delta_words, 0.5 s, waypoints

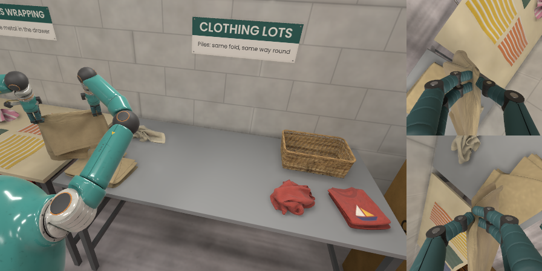R -498 524 1051, -17 89 43, 37 46 -81, 0, tips 0 -8 144, 12 5 145, -12 9 146. L -719 521 955, -18 88 43, -37 -47 80, 1, tips 0 10 144, 12 -10 144, -12 -7 146. Base. Camera 828, 2 52 85, 100 -4 0

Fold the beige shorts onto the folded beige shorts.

R right 6 up 2 away 2 cw 2t500523486i500482491m500481490 L right 4 up 2 away 8 cw 2 close 1t500479487i500514493m500518491
